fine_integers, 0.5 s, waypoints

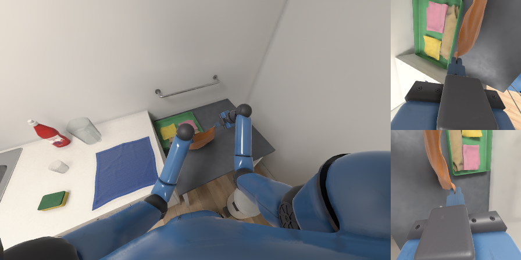R 608 -242 994, 38 39 -84, 82 27 50, 2. L 539 -37 994, 46 -3 -89, -86 -27 -44, 2. Base. Head -10 52. Camera 104 -13 1630, 60 -11 -79, -17 -98 0
60764,-24151,99356,16331,24165,8585,187,53922,-3674,99388,-22438,17042,-5703,184,0,0,0,-1758,9092

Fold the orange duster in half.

59604,-24554,98671,16318,24178,8585,307,52719,-4063,98762,-22502,16937,-5681,334,-17,-7,-1,-1762,9091
